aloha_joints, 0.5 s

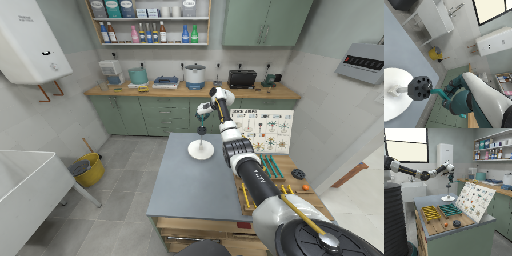R joints 60 25 54 47 -83 -80, 674 -402 238, 40 -18 -90, 48 88 4, 4, tips 15 38 125, 24 56 126, 6 57 126, -10 42 57, -22 41 52. Torso joints 455. Base. Camera 72 -42 692, 72 -34 -60, -43 -90 0
[1.044, 0.440, 0.948, 0.812, -1.446, -1.395, 0.04, 0.015, 0.038, 0.125, 0.024, 0.056, 0.126, 0.006, 0.057, 0.126, -0.010, 0.042, 0.057, -0.022, 0.041, 0.052, 0.455, 0.000, 0.000, 0.000]

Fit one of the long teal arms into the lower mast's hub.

[1.045, 0.432, 0.938, 0.791, -1.432, -1.390, 0.00, 0.016, 0.048, 0.122, 0.023, 0.050, 0.124, 0.006, 0.052, 0.124, -0.011, 0.042, 0.057, -0.021, 0.040, 0.052, 0.455, 0.000, 0.000, 0.000]
